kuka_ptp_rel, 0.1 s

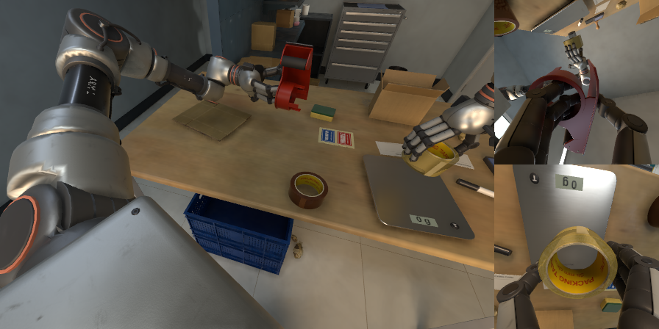R joints 102 3 -112 30 -57 89 77, 714 -53 141, -4 14 -99, -60 79 14, 93, tips 0 -54 145, 23 52 146, 0 56 146, -23 51 146. L joints -57 121 22 86 35 73 -62, 617 336 231, 20 -98 -1, 89 18 42, 16, tips 0 35 144, 23 -10 147, 0 1 144, -23 -10 147. Torso joints 663. Base. Camera 111 53 495, 53 46 -71, 65 -76 0

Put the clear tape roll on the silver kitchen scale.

R: PTP_REL {A1 -0.85, A2 -0.31, A3 -1.05, A4 0.21, A5 -1.38, A6 -0.92, A7 0.39}
R: GRIP(78.2)
L: GRIP(1.3)
